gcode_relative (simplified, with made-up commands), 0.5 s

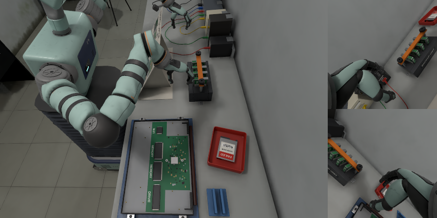R 522 -161 214, 1 1 -100, 100 -3 1, 50, tips 13 8 104, 20 71 105, 5 71 105. L 527 219 206, 1 -1 -100, -99 16 -1, 50, tips 13 -8 104, 20 -71 105, 5 -71 105. Base. Camera 532 -664 743, -10 58 -81, 99 4 -9

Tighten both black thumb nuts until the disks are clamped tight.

T1 G91 G1 X-4.7 Y-5.1 Z3.6 A0.0 B-0.2 C2.5 S50.5
T2 G91 G1 X-13.2 Y14.0 Z10.2 A0.3 B0.0 C8.6 S50.5
